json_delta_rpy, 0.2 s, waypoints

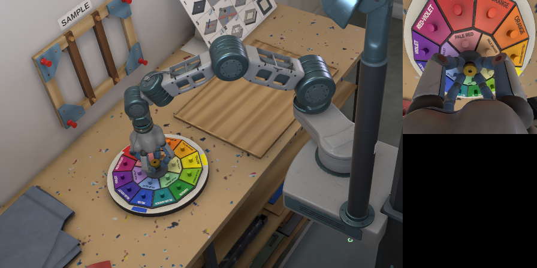R 570 258 66, 0 0 -100, -93 -37 1, 37, tips 0 -28 158, 28 0 157, 0 28 157, -28 0 158. Base. Camera -376 1017 1388, 48 -50 -72, -80 -58 -13

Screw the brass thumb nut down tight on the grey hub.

{"arm": {"position": {"x": 0.0, "y": -0.5, "z": 0.5}, "rotation": {"roll": 0.0, "pitch": 0.0, "yaw": -0.1}, "grip": 0.18, "thumb": {"thumb_x": 0.0, "thumb_y": 5.0, "thumb_z": 0.0}, "index": {"index_x": -4.0, "index_y": 0.0, "index_z": 0.0}, "middle": {"middle_x": 0.0, "middle_y": -4.0, "middle_z": 0.0}, "ring": {"ring_x": 5.0, "ring_y": 0.0, "ring_z": 0.0}}, "base": {"forward": 0.5, "left": 0.0, "turn_left": 0.0}}
